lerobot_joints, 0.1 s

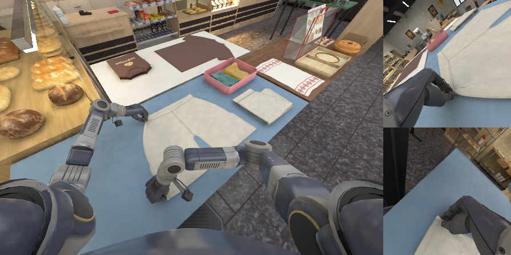R joints 2 46 -89 102 63 -73 -33, 188 117 16, 8 -9 -99, -60 79 -12, 0, tips 15 40 125, 22 52 126, 2 49 126, -13 47 122, -28 49 109. L joints 51 49 -56 58 83 -68 -68, 589 283 18, 13 -16 -98, -59 78 -21, 0, tips 15 -39 125, 21 -54 127, 6 -53 126, -13 -47 122, -28 -49 109. Torso joints 602. Base. Head 0 54. Camera 105 1 613, 58 0 -81, 0 -100 0
{"right_j1.pos": 1.7, "right_j2.pos": 46.5, "right_j3.pos": -88.6, "right_j4.pos": 101.7, "right_j5.pos": 62.9, "right_j6.pos": -73.3, "right_j7.pos": -32.7, "right_grip.pos": 0, "right_thumb_x.pos": 15.4, "right_thumb_y.pos": 40.1, "right_thumb_z.pos": 125.0, "right_index_x.pos": 22.1, "right_index_y.pos": 52.2, "right_index_z.pos": 126.1, "right_middle_x.pos": 2.3, "right_middle_y.pos": 49.2, "right_middle_z.pos": 126.0, "right_ring_x.pos": -13.0, "right_ring_y.pos": 46.5, "right_ring_z.pos": 121.8, "right_little_x.pos": -28.0, "right_little_y.pos": 49.3, "right_little_z.pos": 109.5, "left_j1.pos": 51.0, "left_j2.pos": 49.1, "left_j3.pos": -55.6, "left_j4.pos": 58.2, "left_j5.pos": 82.7, "left_j6.pos": -67.5, "left_j7.pos": -68.0, "left_grip.pos": 0, "left_thumb_x.pos": 15.5, "left_thumb_y.pos": -39.3, "left_thumb_z.pos": 125.3, "left_index_x.pos": 21.1, "left_index_y.pos": -54.3, "left_index_z.pos": 126.8, "left_middle_x.pos": 5.7, "left_middle_y.pos": -52.8, "left_middle_z.pos": 125.9, "left_ring_x.pos": -12.8, "left_ring_y.pos": -46.9, "left_ring_z.pos": 122.0, "left_little_x.pos": -27.6, "left_little_y.pos": -49.1, "left_little_z.pos": 108.7, "t1.pos": 601.7, "forward.pos": 0.0, "left.pos": 0.0, "turn_left.pos": 0.0, "pan.pos": 0.1, "tilt.pos": 54.3}

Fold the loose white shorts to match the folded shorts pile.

{"right_j1.pos": 1.7, "right_j2.pos": 46.9, "right_j3.pos": -88.2, "right_j4.pos": 102.2, "right_j5.pos": 63.3, "right_j6.pos": -74.0, "right_j7.pos": -32.4, "right_grip.pos": 0, "right_thumb_x.pos": 20.0, "right_thumb_y.pos": 78.5, "right_thumb_z.pos": 104.5, "right_index_x.pos": 18.7, "right_index_y.pos": 30.9, "right_index_z.pos": 116.1, "right_middle_x.pos": 5.2, "right_middle_y.pos": 37.3, "right_middle_z.pos": 119.4, "right_ring_x.pos": -13.0, "right_ring_y.pos": 46.5, "right_ring_z.pos": 121.7, "right_little_x.pos": -27.9, "right_little_y.pos": 49.3, "right_little_z.pos": 109.5, "left_j1.pos": 50.8, "left_j2.pos": 49.3, "left_j3.pos": -55.6, "left_j4.pos": 58.4, "left_j5.pos": 82.5, "left_j6.pos": -67.6, "left_j7.pos": -67.4, "left_grip.pos": 0, "left_thumb_x.pos": 20.3, "left_thumb_y.pos": -78.8, "left_thumb_z.pos": 104.5, "left_index_x.pos": 18.8, "left_index_y.pos": -29.0, "left_index_z.pos": 115.3, "left_middle_x.pos": 4.8, "left_middle_y.pos": -40.7, "left_middle_z.pos": 119.6, "left_ring_x.pos": -12.7, "left_ring_y.pos": -47.5, "left_ring_z.pos": 122.0, "left_little_x.pos": -27.7, "left_little_y.pos": -49.2, "left_little_z.pos": 108.7, "t1.pos": 601.3, "forward.pos": 0.0, "left.pos": 0.0, "turn_left.pos": 0.0, "pan.pos": 0.1, "tilt.pos": 54.3}
